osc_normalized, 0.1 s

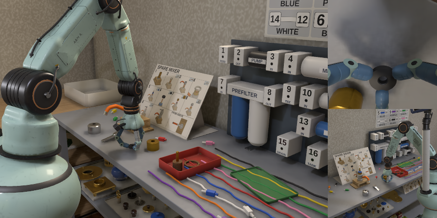R 380 111 13, 1 1 -100, 26 97 1, 28, tips 0 -22 132, 20 11 132, -19 11 132. Base. Camera -345 -907 547, 63 72 -29, 75 -66 -1

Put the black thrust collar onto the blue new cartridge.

[0.013, 0.008, 0.080, 0.000, -0.001, -0.014, 0.81, 0.000, 0.000, 0.000, 0.000, 0.000, 0.000, 0.000, 0.000, 0.000, 0.000, 0.000, 0.000]
